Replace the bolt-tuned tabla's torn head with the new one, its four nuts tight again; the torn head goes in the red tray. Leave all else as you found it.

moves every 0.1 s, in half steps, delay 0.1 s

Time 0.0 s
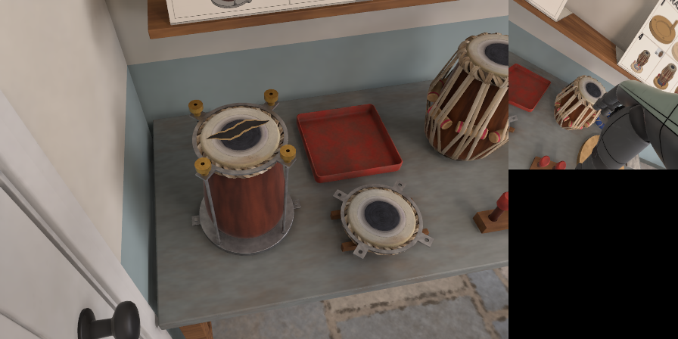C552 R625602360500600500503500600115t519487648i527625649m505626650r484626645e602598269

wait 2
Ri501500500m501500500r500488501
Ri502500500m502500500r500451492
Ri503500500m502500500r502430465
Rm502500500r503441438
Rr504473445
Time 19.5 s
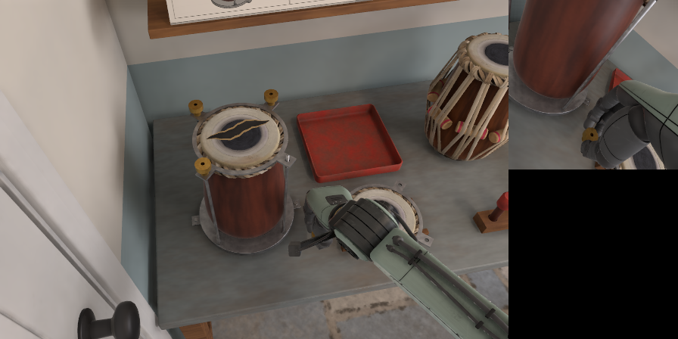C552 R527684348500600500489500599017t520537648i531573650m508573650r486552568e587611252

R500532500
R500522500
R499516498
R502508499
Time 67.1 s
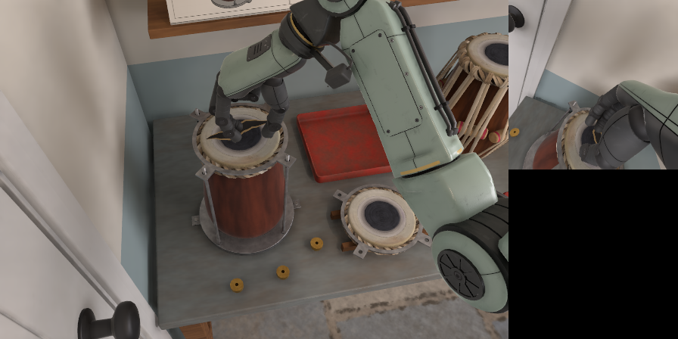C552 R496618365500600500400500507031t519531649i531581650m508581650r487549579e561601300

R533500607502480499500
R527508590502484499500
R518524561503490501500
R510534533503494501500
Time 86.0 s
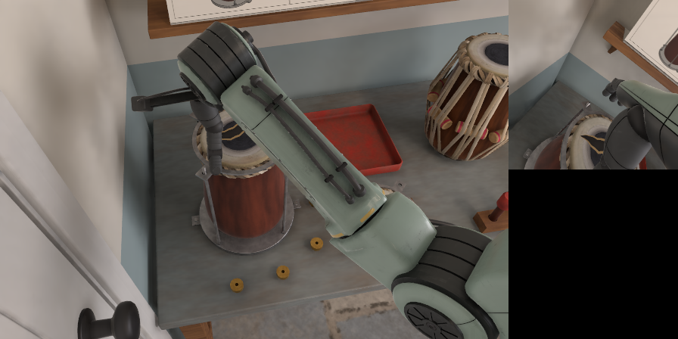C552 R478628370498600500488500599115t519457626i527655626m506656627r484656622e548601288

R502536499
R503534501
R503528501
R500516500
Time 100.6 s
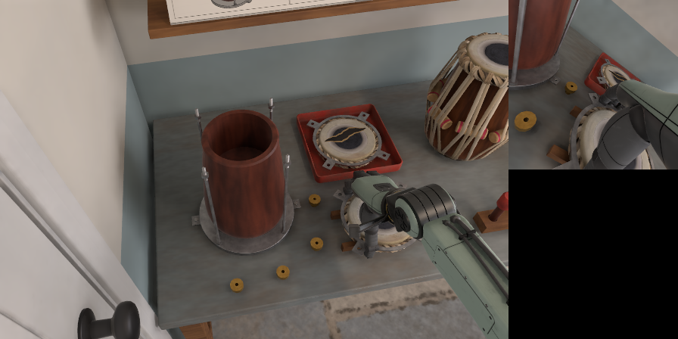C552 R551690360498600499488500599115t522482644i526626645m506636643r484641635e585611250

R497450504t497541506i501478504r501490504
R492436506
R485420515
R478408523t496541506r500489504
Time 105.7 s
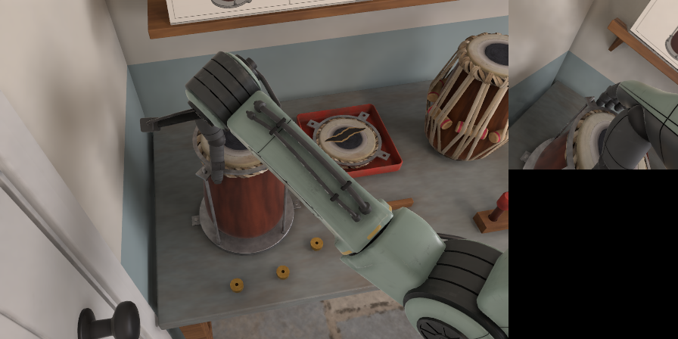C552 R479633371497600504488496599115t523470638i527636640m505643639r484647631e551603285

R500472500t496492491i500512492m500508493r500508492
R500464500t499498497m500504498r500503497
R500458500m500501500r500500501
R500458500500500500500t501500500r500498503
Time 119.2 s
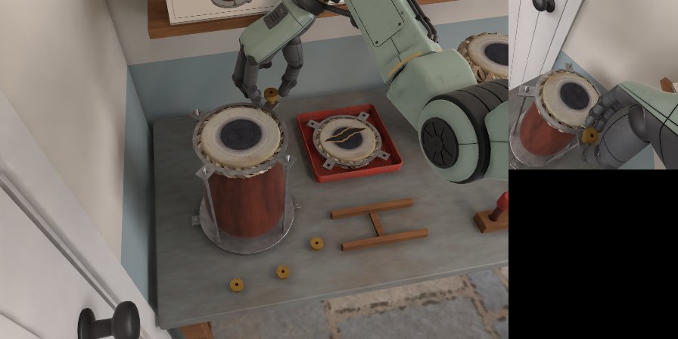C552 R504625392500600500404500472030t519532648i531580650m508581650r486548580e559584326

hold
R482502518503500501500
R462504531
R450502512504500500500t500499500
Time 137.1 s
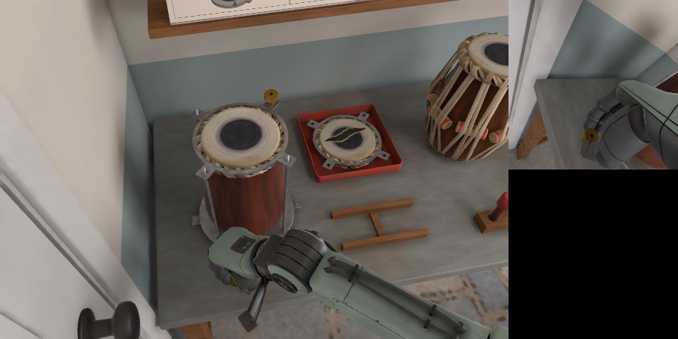C552 R485685326500600500426500567018t519535648i531572650m508572650r486549572e580612261

R497430504500480500500t503515496r500501497
R497422506499466498500t503517495i499490497m500494497
R496412509499456498500t503519495m500493497r500501498
R495398512498450501500t503520494i498489496r500502499
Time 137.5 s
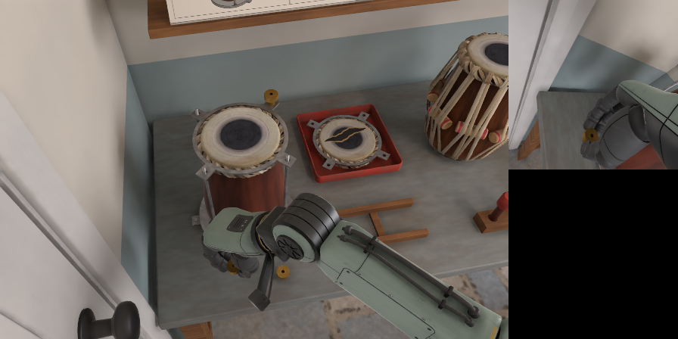C552 R485669327500600500415500552018t519536648i531572650m508572649r486550568e580612260

R493388513498448501500
R494384514499448498500
R494386514499446498500
R493392517497444499500
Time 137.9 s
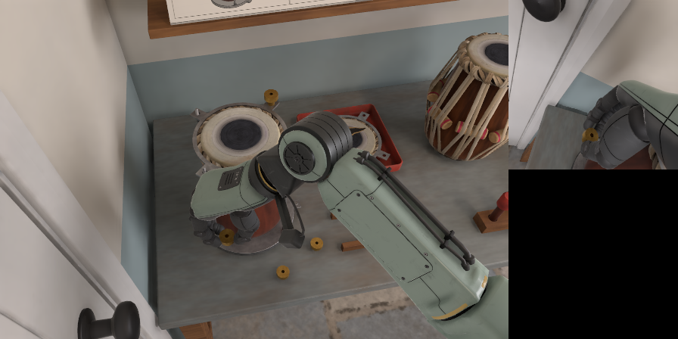C552 R484648330500600501402500521017t519536648i531572650m508572649r486552568e573611268

R491400523497444499500
R488410529499446498500
R483424541499450498500
R473444561496454497500
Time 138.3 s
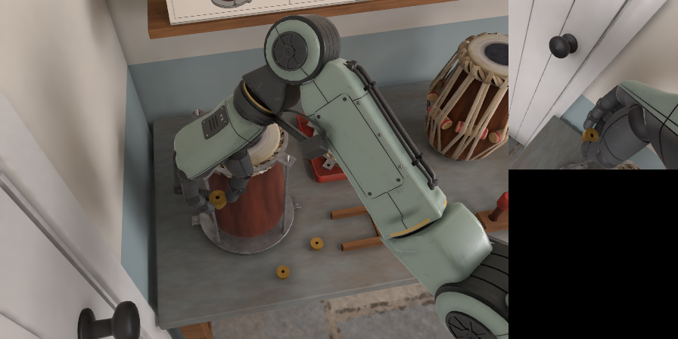C552 R482624335499600501403500474017t519536648i531572650m508572649r486552568e560606285

R471466574496460497500
R474486568499466498500
R480504549500476500500
R490516523501490502500
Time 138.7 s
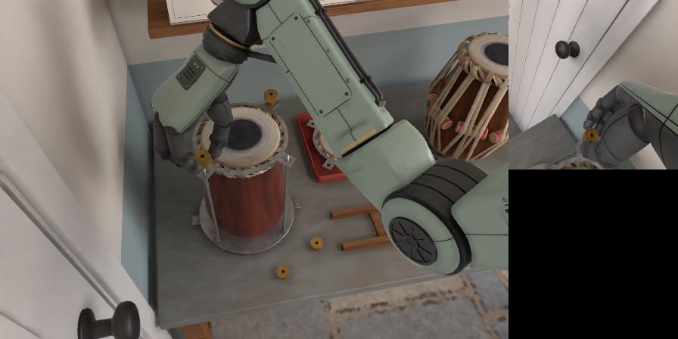C552 R476618349501600500415500447017t519536648i531572650m508572649r486552568e547594305

R498518505
R502510499t504519494i498488496
hold
hold
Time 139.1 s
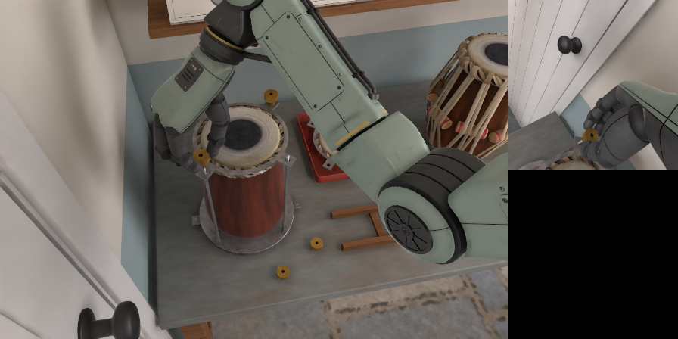C552 R475621351500600500416500445017t519536648i531572650m508572649r486552568e546592307

R500504500
R500508500
R500510500
R500510500
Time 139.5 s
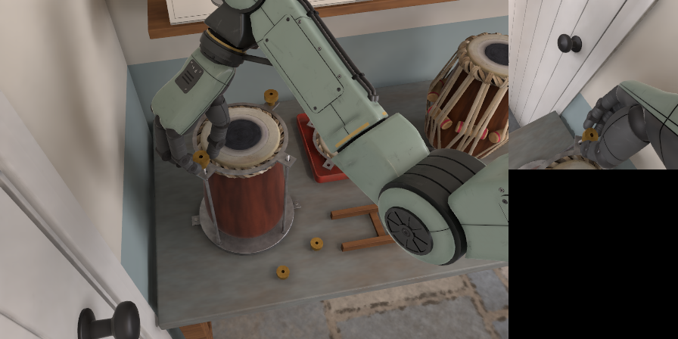C552 R475622351500600500416500445017t520536648i531572650m508572649r486552568e546592307

R502512499
R502512499
R502514499
R500516500499506498500
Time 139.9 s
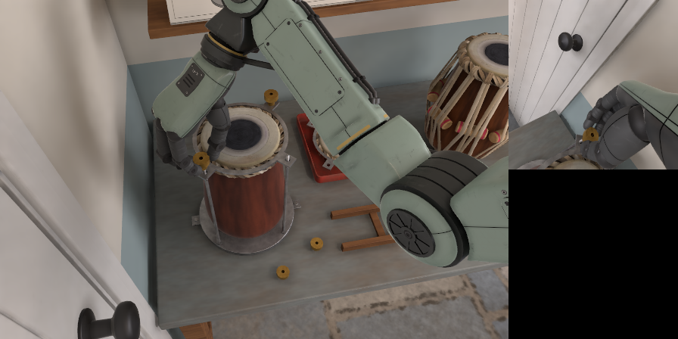C552 R475623351499600500416500445017t520536648i531572650m508572649r486552568e547592307

R500516500499536498500
R502514499499568498500
R502508499500582500500
R502498499503584501500
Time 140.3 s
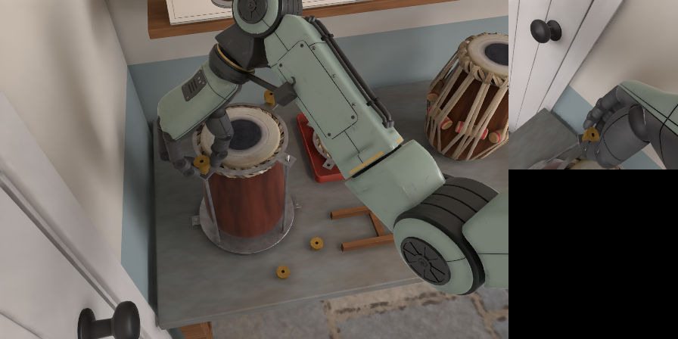C552 R475626351501600499403501477017t521536648i531572650m508572649r486552568e551597301

R502500499503582501500
R500500500501578502500
R500500500501562502500
R500498500502532499500
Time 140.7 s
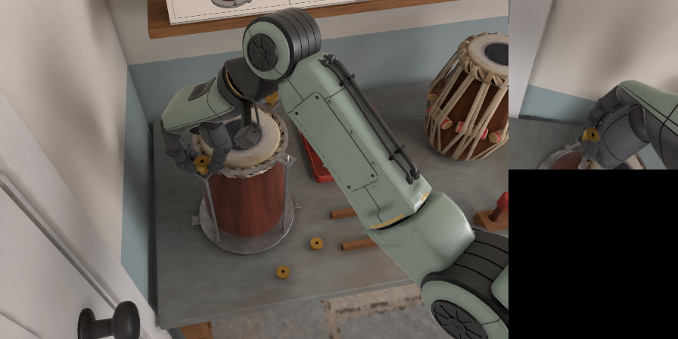C552 R475626351500600499407500537017t521536648i531572650m508572649r486552568e557604288

R499500498502510499500
R500498500
hold
Rt501511497i498493498m500496499
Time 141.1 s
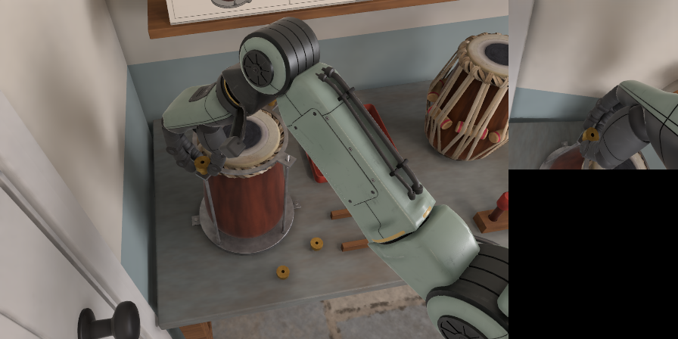C552 R475626351500600500411500545017t521536648i531572650m508572649r486552568e558605285

Rt500502500i500499500m500499500
Rt500499500i500501500m500501500
hold
Rt500500499i500501500m500501500
R500500500t500499500m500501500
Rt500496500i500504500m500504500
Rt500495500i499509499m500507500r500498505
Rt499497500i499507499r500499506
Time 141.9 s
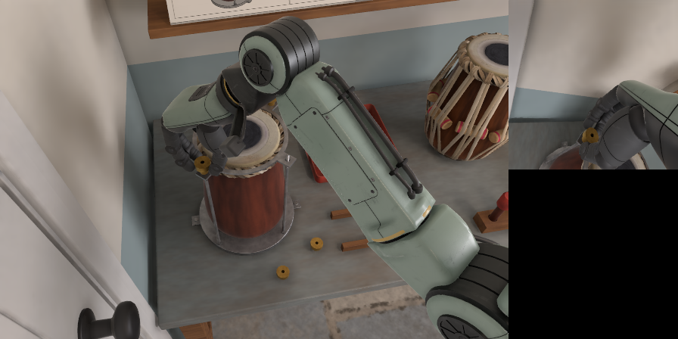C552 R475626351500600500411500545024t520532649i531575651m508575649r486552568e558605285

Rt499500500r500499506
R500500500500490500500t499502500r500499506
R500498500500468500500r500498505
R500496500500450500500r500498504
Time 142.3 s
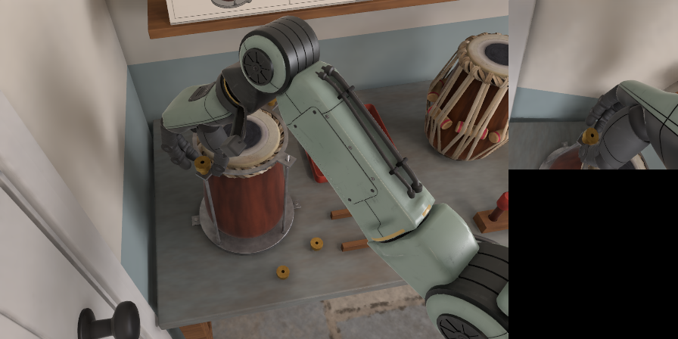C552 R475626351500600500409500542032t520530648i530581650m508581650r486550575e557605286

R501498502499444498500
R501500502497454499500r500500502
R502500499498476501500r500500501
hold
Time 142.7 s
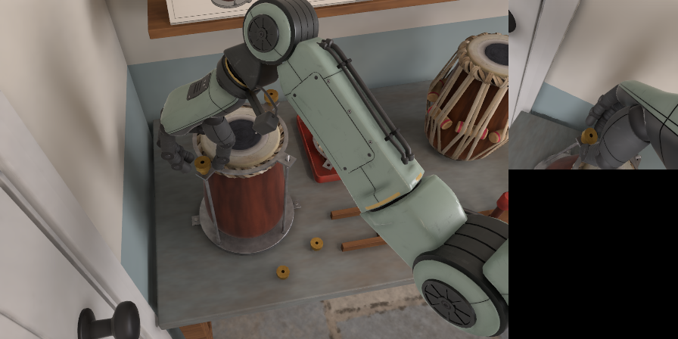C552 R475625351501600501400500510031t519531648i530581650m508581650r487548579e555602293

hold
hold
hold
R488504524
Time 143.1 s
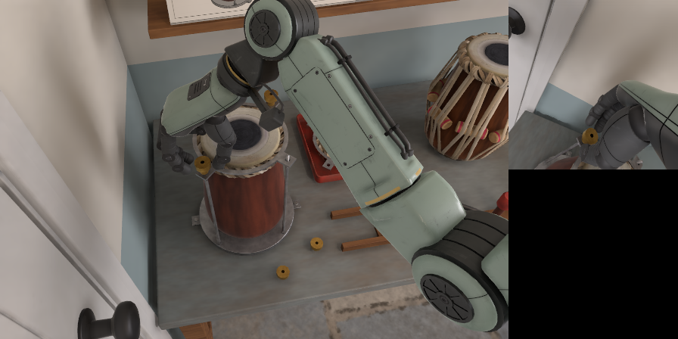C552 R475625351500600500400500503031t519531648i530581650m508581650r487548580e555602293

R473506543
R457502529
R454500506
R486500491
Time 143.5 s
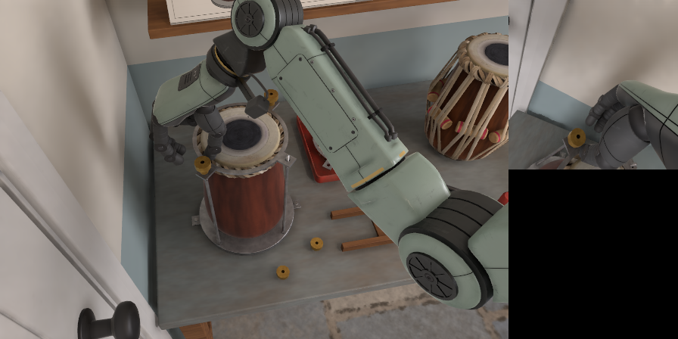C552 R471626357500600500400500503032t519531649i530581650m508581650r487548580e551598298

R526498484
R536498474
R524500465t504498501
R504502460t507499501
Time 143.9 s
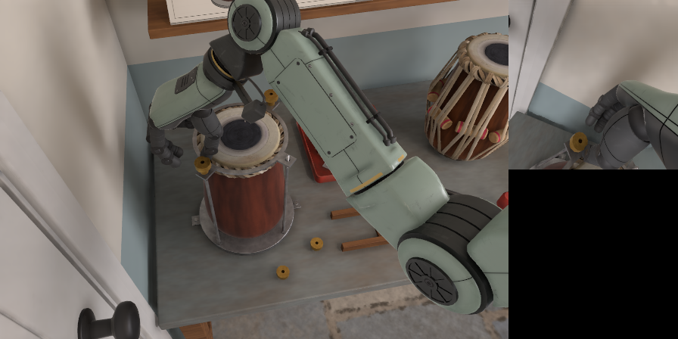C552 R471626355500600501400500503030t514532648i530581650m508581650r487548580e552600296

R481502460t508502500
R466500473t508506500
R459500494t506511499
R465500518t501512498
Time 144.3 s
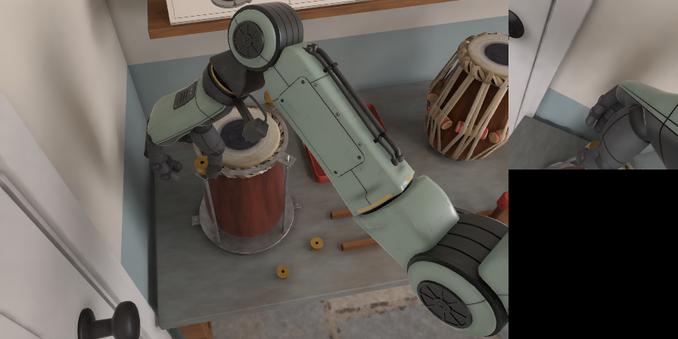C552 R470626347500600500400500503039t522523650i530581650m508581650r487548580e553601292

R479500533t498509498
R500498538t495504499
R517500536t493499500
R532502522t492495501
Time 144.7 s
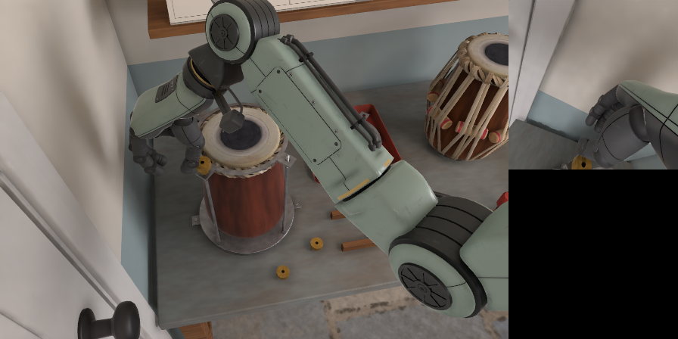C552 R464626352500600500400500503023t526539647i530581650m508581650r487548580e549598296

R541502506500498500500t494491502
R537502485t497487503
R525502466t500486503
R505502457t505489502
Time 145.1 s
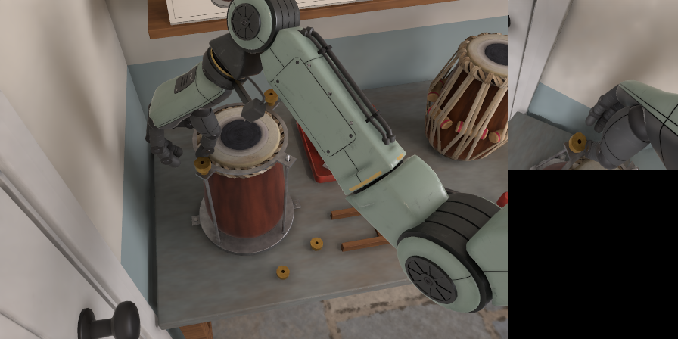C552 R471626355500600500400500503025t514537647i530581650m508581650r487548580e552600296

R485502458t508495501
R468502474t509501500
R460500496t507507500
R464500517t503511499
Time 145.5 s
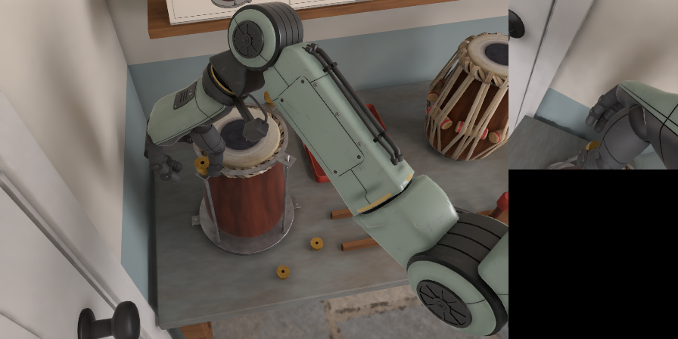C552 R470626348500600500400500503043t519519650i530581650m508581650r487548580e552601292

R476500533t499513499
R498500539t495510499
R519500540t492504499
R534500525t491499500
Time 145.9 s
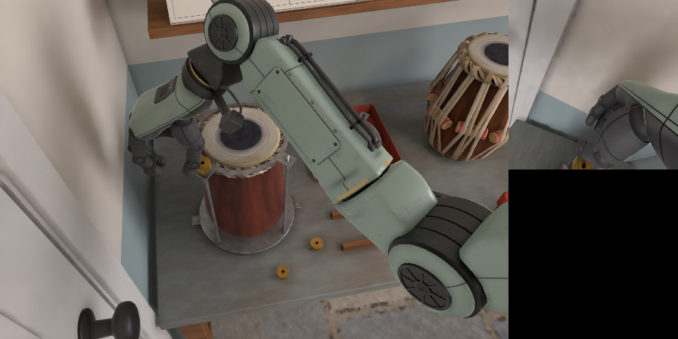C552 R464626352500600500400500503026t527536648i530581650m508581650r487548580e548598296

R541502506t492493501
R536502483t496489502
R525502466t499488502
R506502459t504490502
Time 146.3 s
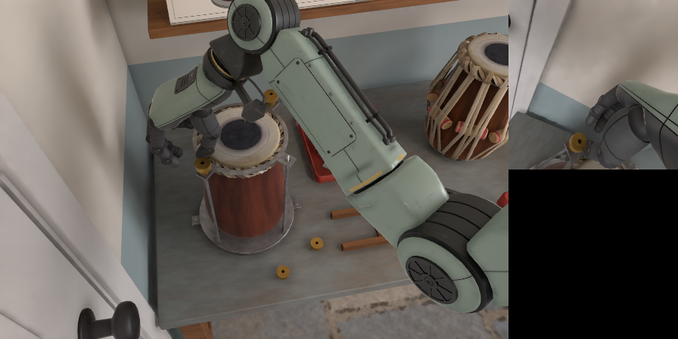C552 R470626355500600500400500503023t515539647i530581650m508581650r487548580e552600296

R485502458t508495501
R468502474t511501501
R459500494t510508500
R463500515t505513499
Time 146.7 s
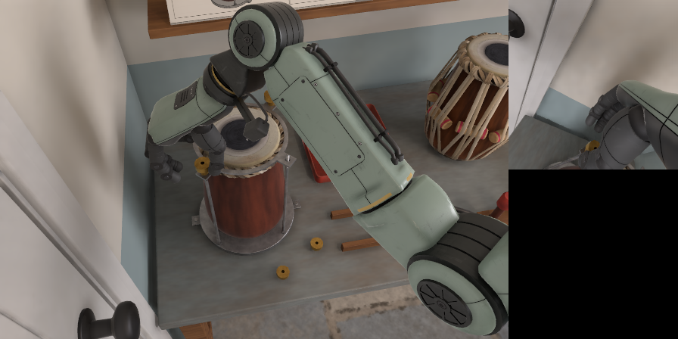C552 R470626348500600500400500503043t518519650i530581650m508581650r487548580e553601292

R475500534t499515498
R496500540t496510498
R518500538t493504499
R534500523t493498500
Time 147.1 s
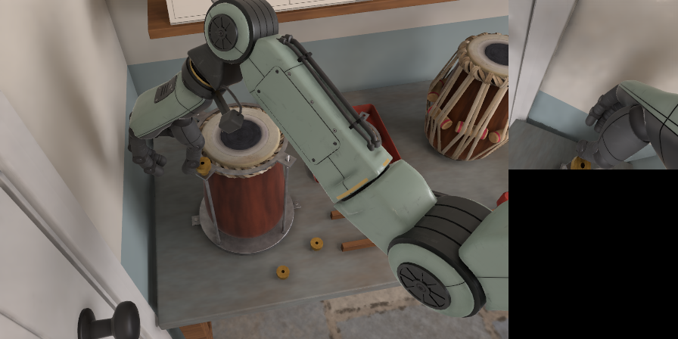C552 R464626351501600500400501503028t526534648i530581650m508581650r487548580e548598297

R542502503t494493502
R540504477t497489503
R532502458t500487503
R525500469t506488503
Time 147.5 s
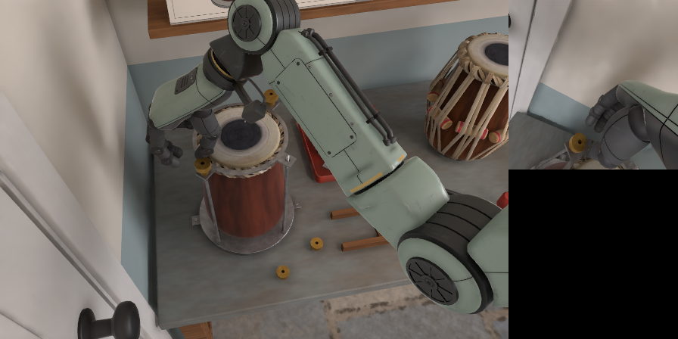C552 R471626355500600500400500503023t512539647i530581650m508581650r487548580e552600296

R515498490t510495501
R508498503t505500500
Rt502503499
hold
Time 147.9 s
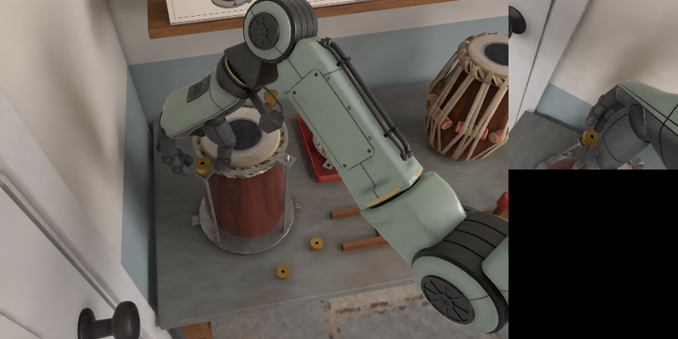C552 R475626351500600500400500503035t520527649i530581650m508581650r487548580e555602293

hold
Rt499502500
Rt499501500
R499500503
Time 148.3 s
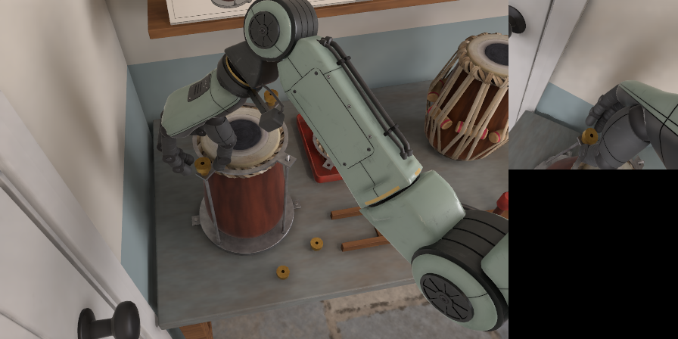C552 R475626351500600500400500503032t520530648i530581650m508581650r487548580e555602293

R494502519
R486504534
R473502530
R467502515
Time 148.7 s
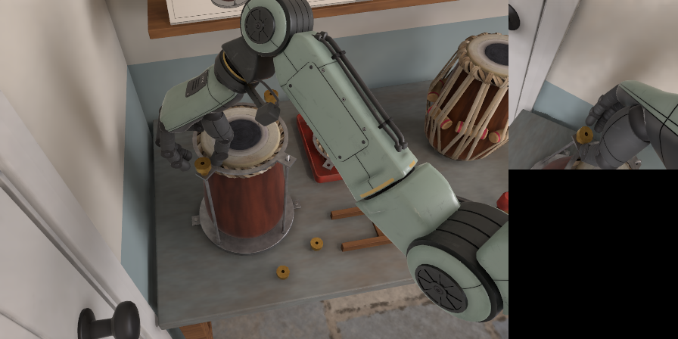C552 R474626355500600500400500503031t519531648i530581650m508581650r487548580e553600296

R489500492
R516498474
R519498463
R508500460t505500500
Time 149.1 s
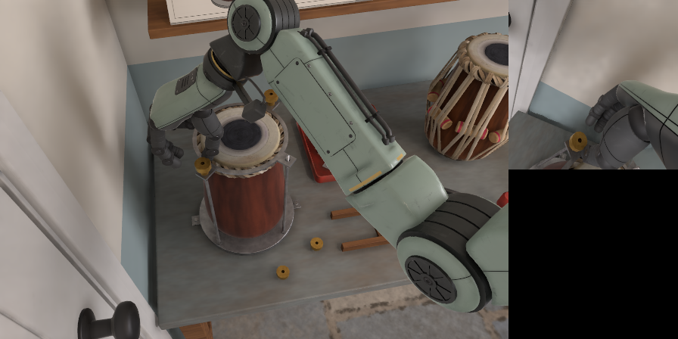C552 R471627355500600500400500503031t515531648i530581650m508581650r487548580e552600296

R487500462t508503500
R471500470t508506500
R462502488t506510499
R462502509t502511499
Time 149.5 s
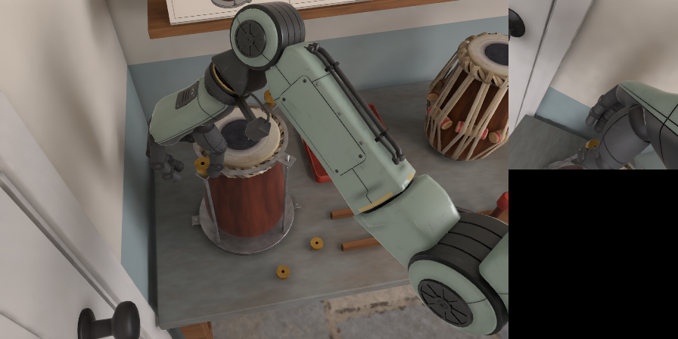C552 R470626348500600500400500503038t521524649i530581650m508581650r487548580e553602292

R474500527t499509499
R489500535t497503500
R508498537t494500500
R523500531t493496500
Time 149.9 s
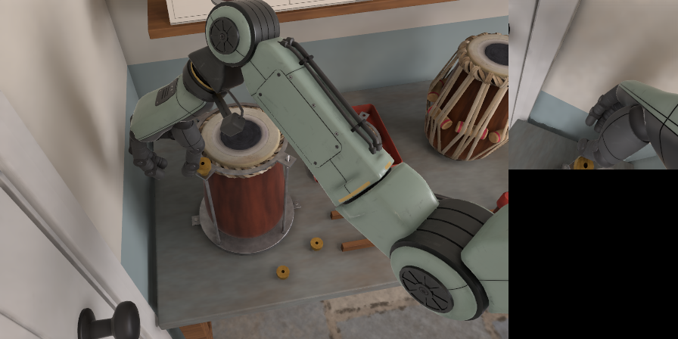C552 R464627351500600500400500503025t526538648i530581650m508581650r487548580e549599296

R533502516t494492501
R539502498t496490501
R536502474t499488502
R531502459t502488502
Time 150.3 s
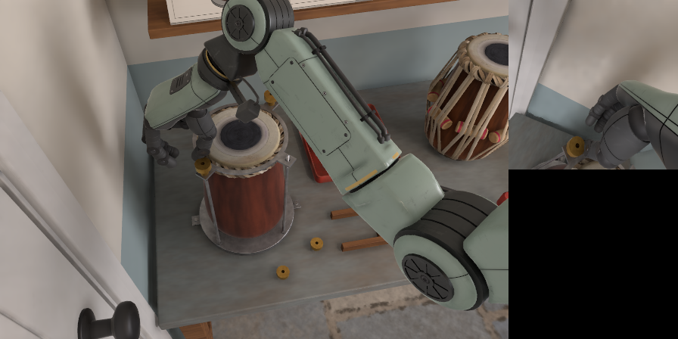C552 R470626356500600500400500503024t516538647i530581650m508581650r487548580e551599297

R523500470t506492502
R516498492t507498501
R509498504t503503500
Rt501505499
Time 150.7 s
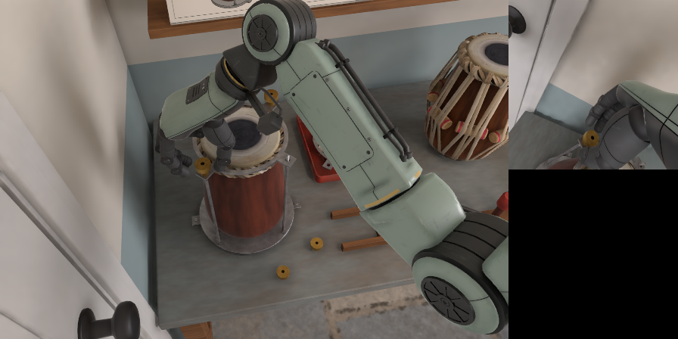C552 R475626351500600500400500503036t518526649i530581650m508581650r487548580e555602293

hold
hold
Rt500501500
hold
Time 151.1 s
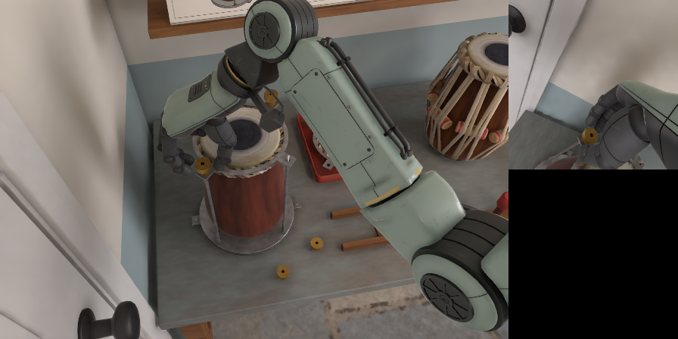C552 R475626351500600500400500503032t520531648i530581650m508581650r487548580e555602293

Rm500499500
Rt500504500i500496500m500496500
hold
Rt500504500i500496500m500496500
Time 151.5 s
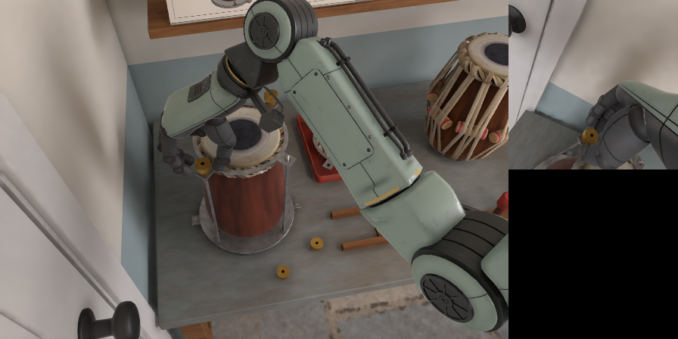C552 R475626351500600500400500503029t520532648i530581650m508580650r487548580e555602293

Rt500499500i500496500m500496500
Ri500496500m500496500
Ri500496500m500495500
Ri500496500m500501500
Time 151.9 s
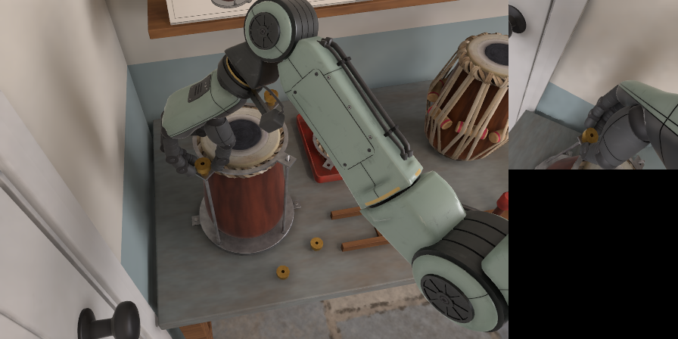C552 R475626351500600500400500503023t520533649i531575650m508574650r487548580e555602293

Rt500505499i500499499m500498499
Rt501514497i499495498m500494497r500500497
R501500502500506500500t501516496i499494498m500493497r500500496
R500500500500534500500t501517496i499492498m500492497
R500500500500562500500t501517495r500500497
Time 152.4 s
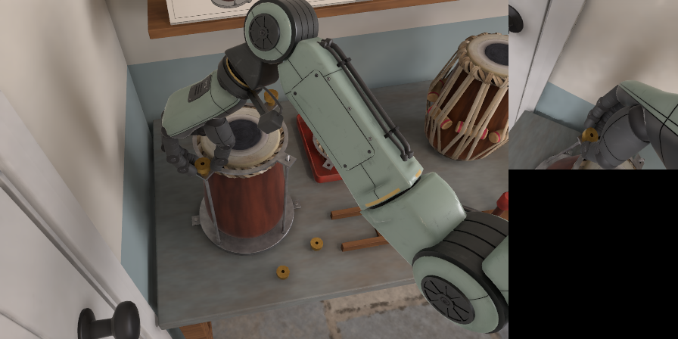C552 R475626351500600500400500505019t520535648i531574649m508573649r487548577e555602293

R500498500502572499500t502518495i498491497m499492497r500500497
R500500500502574499500t503521494i498490497m499490496r500500497
R500500500502572499500t504524492i498488496m499488495r500501497
R500500500502570499500r500501497
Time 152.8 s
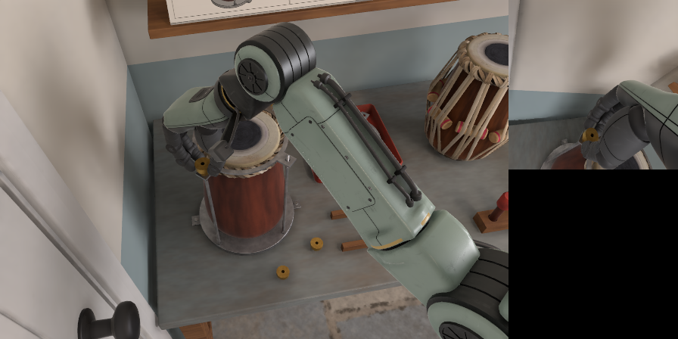C552 R475626351500600499420501559017t519536648i531573649m508573649r487549573e558606284

R500500500500570500500t504526491i498486495m499486494r500501497
R500500500500572500500r500501497
R500500500502574499500
R500500500502574499500
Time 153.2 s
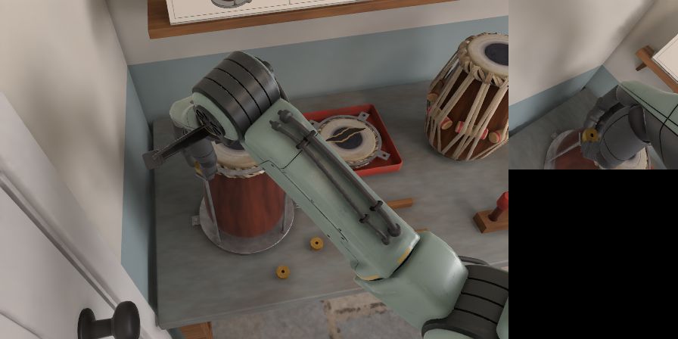C552 R475626351500600499463500593016t519536648i532572649m507572649r486550569e555606279

R498500501501576497500t504526491m500488495r500502498
R498500501499578498500
R500498500500558500500
R500498500499526498500
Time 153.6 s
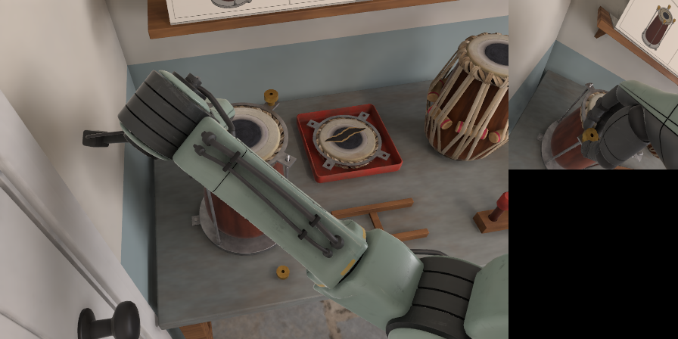C552 R475626351500600500519500598016t518536648i532572649m507572649r486552567e544602281

hold
Rt505524492i497489496m500489495
Rt504517495i497492497m500492497
Rt502508498i499496499m500496499
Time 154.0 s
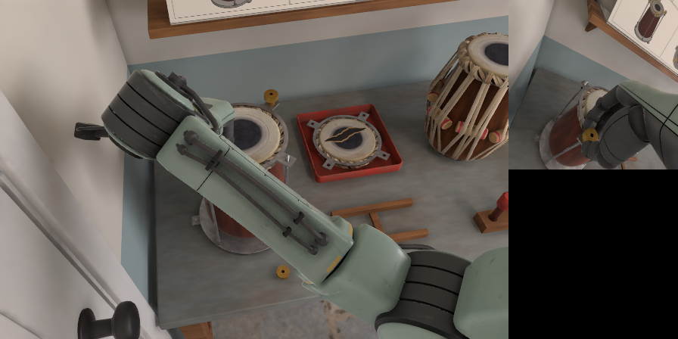C552 R475626351500600500525500597017t518536648i532572649m507572649r486552567e542601281

Rt499500500i501500500m499500500
Rm500500499
Rt500500499i500500499m500501500
Rt500500499i500501500m500501500
Rt500499500m500501500
Rt501495500i500506500m500506499r500499501
Ri499506500m501508500r500498506
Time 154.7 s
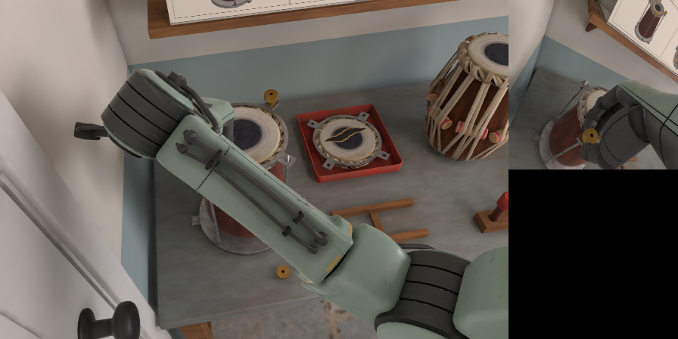C552 R475626351500600500525500597021t518534648i532574650m507574650r486552567e541600282

Rt501498500m501506500
Rr500499506
R500500500500478500500r500499506
R500500500500444500500r500499506
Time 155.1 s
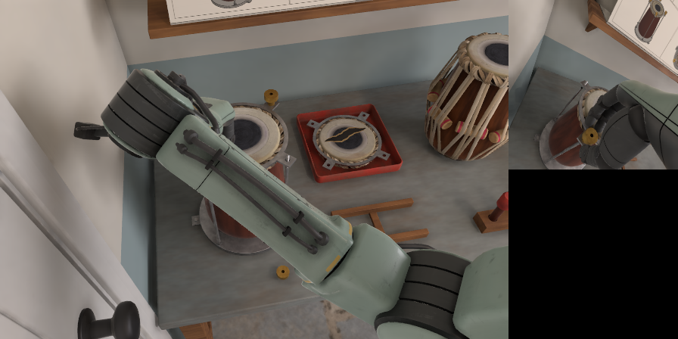C552 R475626351500600500525500597032t519530648i531580650m508581650r487550573e541600282

R502500499501426502500r500499505
R503500501501424502500
R503500501501426502500
R500500500498428501500
